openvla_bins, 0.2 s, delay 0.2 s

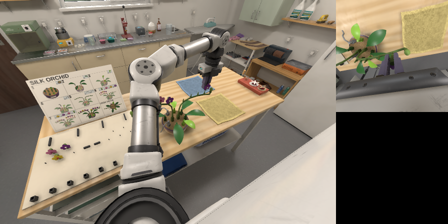R 198 -139 657, -2 71 71, 90 -30 33, 12. Base. Camera 605, 0 -70 -72

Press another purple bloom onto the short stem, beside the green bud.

128 131 131 128 128 128 0 128 128 128
